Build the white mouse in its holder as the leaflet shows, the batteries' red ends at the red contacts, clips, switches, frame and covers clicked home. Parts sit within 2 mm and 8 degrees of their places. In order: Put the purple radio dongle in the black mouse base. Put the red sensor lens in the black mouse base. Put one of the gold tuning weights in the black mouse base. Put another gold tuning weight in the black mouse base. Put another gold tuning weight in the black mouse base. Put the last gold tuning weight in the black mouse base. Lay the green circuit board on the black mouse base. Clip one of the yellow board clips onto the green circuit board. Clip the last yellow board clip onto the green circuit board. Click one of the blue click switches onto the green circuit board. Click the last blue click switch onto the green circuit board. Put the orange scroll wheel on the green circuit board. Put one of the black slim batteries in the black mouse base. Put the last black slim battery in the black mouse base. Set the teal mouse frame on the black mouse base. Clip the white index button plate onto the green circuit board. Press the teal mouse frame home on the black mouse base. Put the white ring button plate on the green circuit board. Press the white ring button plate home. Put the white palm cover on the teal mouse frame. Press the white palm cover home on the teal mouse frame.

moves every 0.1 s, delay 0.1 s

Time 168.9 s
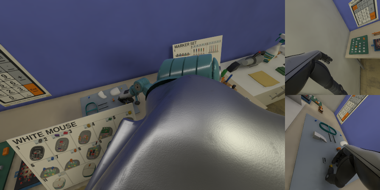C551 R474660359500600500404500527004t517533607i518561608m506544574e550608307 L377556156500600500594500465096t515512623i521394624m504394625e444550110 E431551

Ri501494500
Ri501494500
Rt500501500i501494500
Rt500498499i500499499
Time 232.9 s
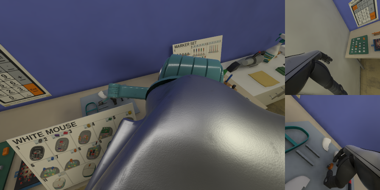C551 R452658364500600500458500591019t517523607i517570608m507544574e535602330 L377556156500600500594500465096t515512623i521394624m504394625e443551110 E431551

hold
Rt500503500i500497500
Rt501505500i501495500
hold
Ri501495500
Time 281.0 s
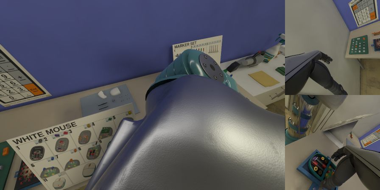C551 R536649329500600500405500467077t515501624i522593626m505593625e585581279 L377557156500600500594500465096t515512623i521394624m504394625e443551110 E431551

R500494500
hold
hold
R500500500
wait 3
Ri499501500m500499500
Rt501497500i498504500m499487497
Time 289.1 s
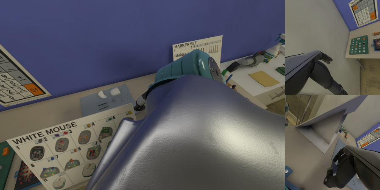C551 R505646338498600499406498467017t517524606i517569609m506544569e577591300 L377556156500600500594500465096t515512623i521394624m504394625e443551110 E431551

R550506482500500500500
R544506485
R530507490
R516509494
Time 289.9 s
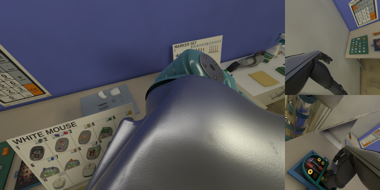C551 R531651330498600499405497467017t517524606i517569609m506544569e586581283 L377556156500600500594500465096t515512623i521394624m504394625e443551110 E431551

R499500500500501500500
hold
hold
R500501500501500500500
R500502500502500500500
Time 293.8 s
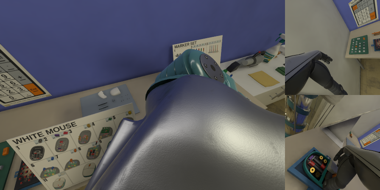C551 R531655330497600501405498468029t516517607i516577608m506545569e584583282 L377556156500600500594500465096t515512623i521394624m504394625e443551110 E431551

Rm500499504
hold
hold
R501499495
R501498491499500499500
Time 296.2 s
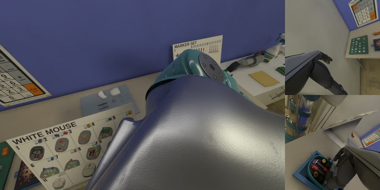C551 R532653326501600500405501468022t516522606i517574607m506543573e585581280 L377556156500600500594500465096t515512623i521394624m504394625e443551110 E431551

R474480513501496501500t500495501m500500502
R459489522502495501500i499505502
R449492527502494501500t500497500
R445492529503493502500
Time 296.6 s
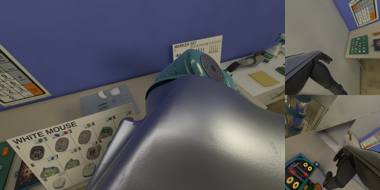C551 R519646333500600502407500462025t516519607i516574608m506543574e585583288 L377556156500600500594500465096t515512623i521394624m504394625e443551110 E431551

R444491529503492502500
R444490528503492502500
R444488529503493502500
R444487529503493502500e458510549
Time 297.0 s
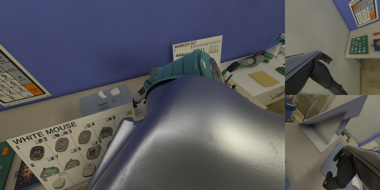C551 R495642345497600506412500452026t516519606i516575608m506543574e574591312 L377556156500600500594500465096t515512623i521394624m504394625e443551110 E431551

R444486529503493502500
R446485528502493502500
R449485527502493502500
R454486524502494502500
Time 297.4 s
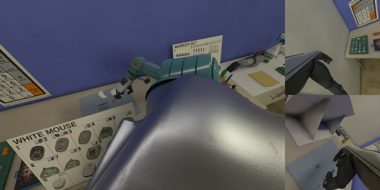C551 R471636358494599509418500443026t516519606i516575608m506543574e554593332 L377556156500600500594500465096t515512623i521394624m504394625e443551110 E431551

R465489518502495502500
R477493512502497501500
R488497506
hold
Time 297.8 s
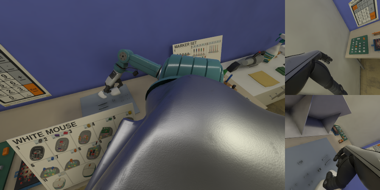C551 R457632365492599511422501438026t516519606i516575608m506543574e539590343 L377556156500600500594500465096t515512623i521394624m504394625e443551110 E431551

R500500500500500501500
hold
R500501499 L500501500
R500506500e501503501 L499506500e500505500
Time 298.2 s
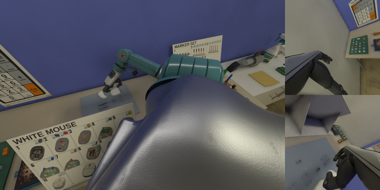C551 R457631365491599511422500438026t516519606i516575608m506543574e538590343 L377556156500600500594500465096t515512623i521394624m504394625e443551110 E431551

R500515500e503508504 L499514500e498516501
R500522500e504512506 L499521501e495527503
R500523500e504514506 L500523501e494530504
R500519500e503514506 L500520500e495527503
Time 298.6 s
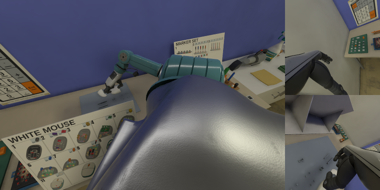C551 R458633365491599511422500438026t516519606i516575608m506543574e541587344 L378557156500600500594500465096t515512623i521394624m504394625e444552111 E431551

R500512499e503509505 L501513499e496519502
Re502501504 L501504499e498508501
L501499500
hold
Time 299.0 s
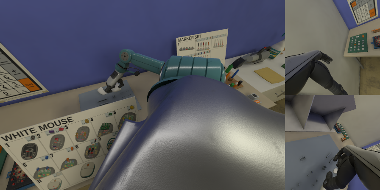C551 R460631364491599511422500438026t516519606i516575608m506543574e544586345 L380556155500600500594500465096t515512623i521394624m504394625e444555111 E431551

hold
hold
R490505505501499500500
R479510509501498501500
R465515515502496502500
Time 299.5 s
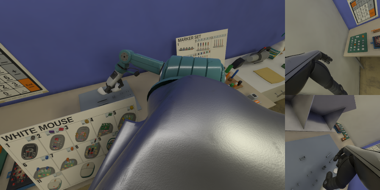C551 R458632365491599511422500437026t516519606i516575608m506543574e542586346 L380556156500600500594500465096t515512623i521394624m504394625e443555111 E431551

R456519519502495502500
R451517522503495502500
R452513521503496502500
R462508516503497502500
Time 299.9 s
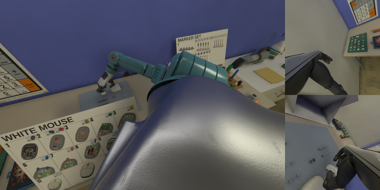C551 R441639372488598513426500432026t516519606i516575608m506543574e521588347 L380556155500600500594500465096t515512623i521394624m504394625e444555111 E431551

R475504510502498501500
R488502505501499501500
R496500502
hold
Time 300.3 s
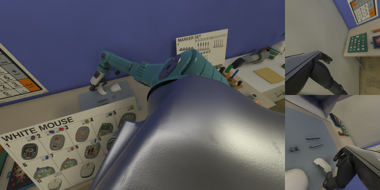C551 R429642377486598514429500430026t516519606i516575608m506543574e505585346 L380556155500600500594500465096t515512623i521394624m504394625e444555111 E431551

hold
hold
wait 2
R500506500
R501511500500499500500
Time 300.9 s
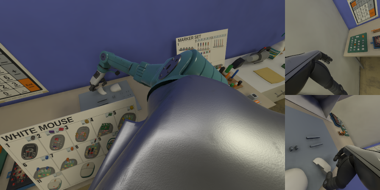C551 R429642377485598515429500430026t516519606i516575608m506543574e505586346 L380556155500600500594500465096t515512623i521394624m504394625e443555111 E431551

R501513499
R500512499
R500511500
R500509500
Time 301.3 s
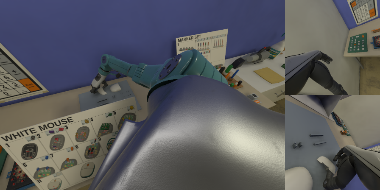C551 R429647377485598514429500429026t516519606i516575608m506543574e503586345 L380556155500600500594500465096t515512623i521394624m504394625e443555111 E431551

R500506500
hold
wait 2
Rt500504500i500495500
hold
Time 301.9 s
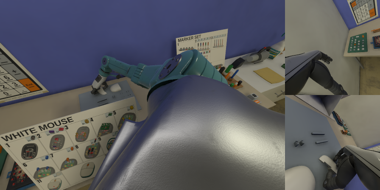C551 R429649377485598515429500429026t516519606i516575607m506543574e502586345 L380556155500600500594500465096t515512623i521394624m504394625e443555111 E431551

Ri501495500
Rt501502500i501495500
Ri501495500
Rt501503500i500498500
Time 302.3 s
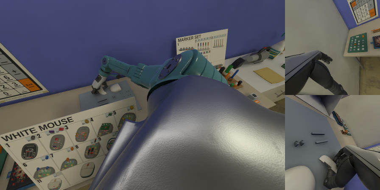C551 R429649377485598515429500429019t516522606i517570607m506543574e502586345 L380556155500600500594500465096t515512623i521394624m504394625e443555111 E431551

Rt500501500m500500499
Ri500499499m500500497 L500500500
Rt499502499i500497499
Rm500500497
Rm500500497
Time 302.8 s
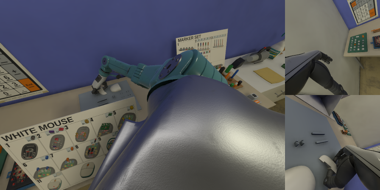C551 R429649377485598515429500429018t517523606i517569607m506543572e502586345 L380556155500600500594500465096t515512623i521394624m504394625e443555111 E431551

hold
hold
R500492500
R500485500500501500500
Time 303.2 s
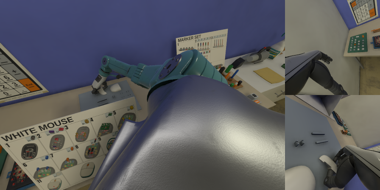C551 R429649377485598515429500429017t517524606i517569608m506543569e502586345 L380556155500600500594500465096t515512623i521394624m504394625e443555111 E431551

R505482499500504500500
R513485496500508499500
R525489491501516499500
R536494486500523500500
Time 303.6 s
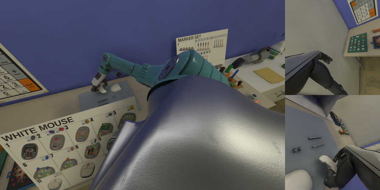C551 R431642377487598516425501434017t517524606i517569608m506543569e510587346 L380556155500600500594500465096t515512623i521394624m504394625e444555111 E431551

R546495482500529500500e573508490
R550495480500532500500e572504482
R552497478500534500500e566505472
R553500478500535500500e557510460
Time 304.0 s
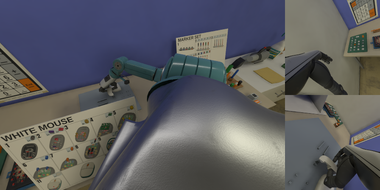C551 R450640370495598521405502469017t517524606i517569608m506543569e540591342 L380556155500600500594500465096t515512623i521394624m504394625e443555111 E431551

R554503479500536500500t500501500i500498500m500500499e547516449
R554505481499536499500t501501500i500498500e538518440
R545506485499529499500t501503501i500497501m500500506e525515447
R524504492500515499500t501504501i500496501m500500506
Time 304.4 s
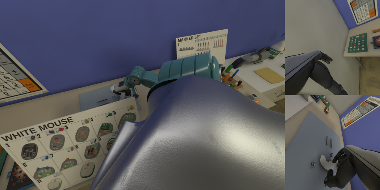C551 R473641361505598520402501520014t516525606i518565607m506543568e561596322 L380556155500600500594500465096t515512623i521394624m504394625e443555111 E431551

Rt501504501i501496501
Rt501504500i501495500
R500500500500500500500t500504500i500494500
Ri500495500
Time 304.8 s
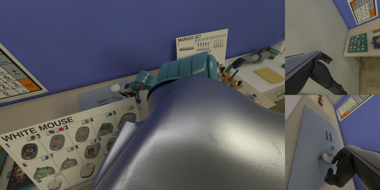C551 R480641359509598519406502533007t518530607i518561608m506543574e564598314 L380556155500600500594500465096t515512623i521394624m504394625e444555111 E431551

Rt500503500i501495500
Rt500503499i501494499
Rt500504499
Rt500504500
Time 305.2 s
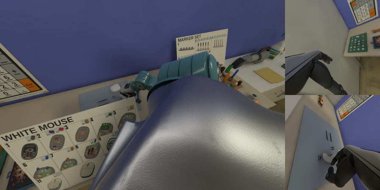C551 R480641359508598519406501533000t518534607i519554608m506543574e564598314 L380556155500600500594500465096t515512623i521394624m504394625e444555111 E431551

R500499500t500499500i499507500
R500493500500499500500t500492502i498513500
R499488501499497501500t499488501i497518500
R495490502498490504500t499484500i498518500
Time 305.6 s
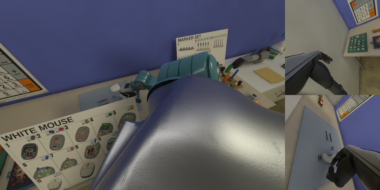C551 R480640359508598519405501533002t518534607i519558608m506543574e564598315 L380556155500600500594500465096t515512623i521394624m504394625e444555111 E431551

R492496504497483506500t498487500i498514500
R491500505496479508500t498491501
R490501506494477509500t499496500
R489502507493476508500
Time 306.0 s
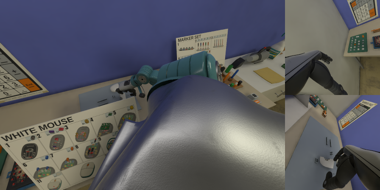C551 R476637360497599516401495511028t516518608i516577608m506543574e567591323 L380556155500600500594500465096t515512623i521394624m504394625e443555111 E431551

R489502507493476508500e488487528
R489501507492477507500e480497522
R489500506492478506500
R490500504493482505500
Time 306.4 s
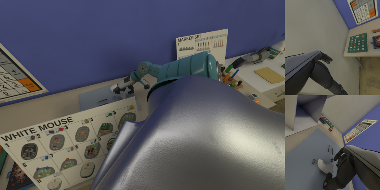C551 R471638363483598501404483478029t516516607i516578608m506543574e563585335 L380556155500600500594500465096t515512623i521394624m504394625e443555111 E431551

R493500503495487504500
R497500501498493502500
R499500500
hold
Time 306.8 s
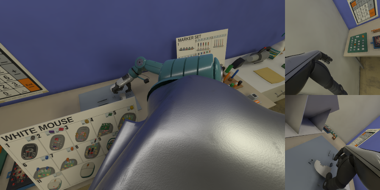C551 R468638364478597490411476460029t516516607i516578608m506543574e555586339 L380556155500600500594500465096t515512623i521394624m504394625e444555111 E431551

hold
hold
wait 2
R500507501
R500514501
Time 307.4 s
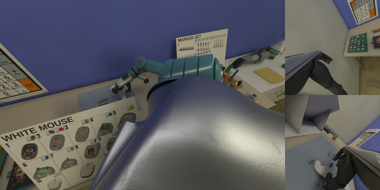C551 R468639364478597491411476460029t516516607i516578608m506543574e555586339 L380556155500600500594500465096t515512623i521394624m504394625e443555111 E431551

R499515501499501500500
R500513501
R500511500
R500508500
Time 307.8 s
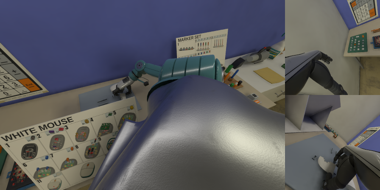C551 R468645364478597490411476461029t516516607i516578608m506543574e552589338 L380556155500600500594500465096t515512623i521394624m504394625e443555111 E431551

R500505500
hold
hold
Rt501506499i501495500
hold
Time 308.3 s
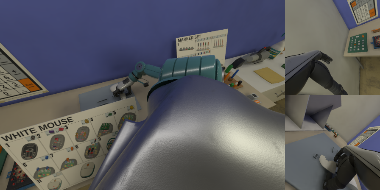C551 R468646364478597490411476461029t516516607i516578608m506543574e552590338 L380556155500600500594500465096t515512623i521394624m504394625e443555111 E431551

Ri501495500
Ri500495500
Rt500502500i500495500
Rt500500501i500495500
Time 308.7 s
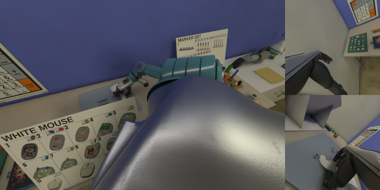C551 R468646364478597490411476461021t516522606i517572608m506543574e552590338 L380556155500600500594500465096t515512623i521394624m504394625e443555111 E431551

Rt500497500i500499500
Rt500499500i500498499m500500499
Rt500502499i500498499m500500497
Rt500502500
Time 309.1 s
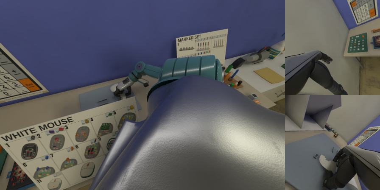C551 R468646364478597490411476461020t516521606i517569608m506543574e552590338 L380556155500600500594500465096t515512623i521394624m504394625e444555111 E431551

Rt500503499i500496499m500500497
Ri501495499m500500497
Rt501503499m500500497
Rm500500497
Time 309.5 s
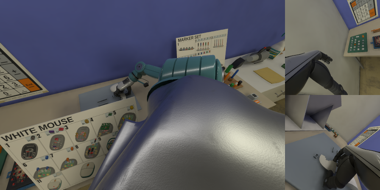C551 R468646364478597490411476461018t517523606i517568608m506544570e552590338 L380556155500600500594500465096t515512623i521394624m504394625e443555111 E431551

Rt500502499m500500497
R500497500
R500491499m500500497
R500489497500503500500
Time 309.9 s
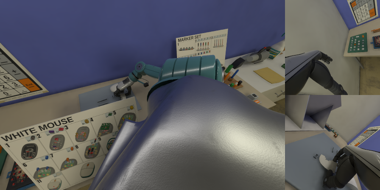C551 R468646364478597490411476461018t517523606i517568608m506544567e552590338 L380556155500600500594500465096t515512623i521394624m504394625e443555111 E431551

R500493494500508500500
R501497490500511500500
R501500488499512500500
R501501487499513500500
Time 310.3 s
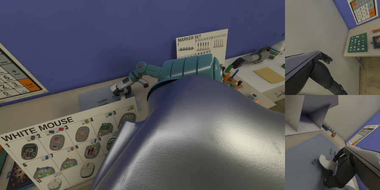C551 R468643361477597492408476470018t517523606i517568608m506544564e557589335 L380556155500600500594500465096t515512623i521394624m504394625e443555111 E431551

R500500487499513499500
R500500487499513499500e515497490
R501500487499513500500
R501501487500513500500
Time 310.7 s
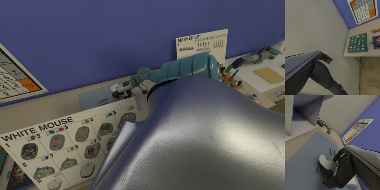C551 R468643356477597495403477489018t517523606i517568608m506544564e563588330 L380556155500600500594500465096t515512623i521394624m504394625e443555111 E431551

R500500487500513500500
R500500487499513500500
R500500488499514500500
R501500488499514500500
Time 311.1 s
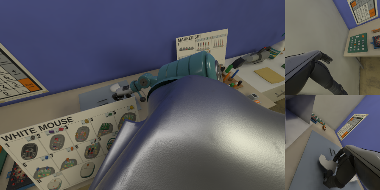C551 R468643351477597499403477508018t517523606i517568608m506544564e568591323 L380556155500600500594500465096t515512623i521394624m504394625e443555111 E431551

R501500487499513500500
R501501487499513500500
R500501487499513500500
R500501488500512500500
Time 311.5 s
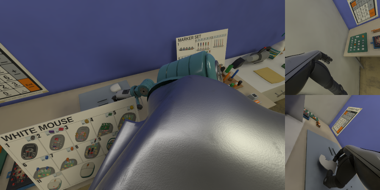C551 R469643345477597502407477528018t517523606i517568608m506544564e567598308 L380556155500600500594500465096t515512623i521394624m504394625e443555111 E431551

R500502490500511500500
R500505492499508500500
R500508496499504499500
R500508499500501499500
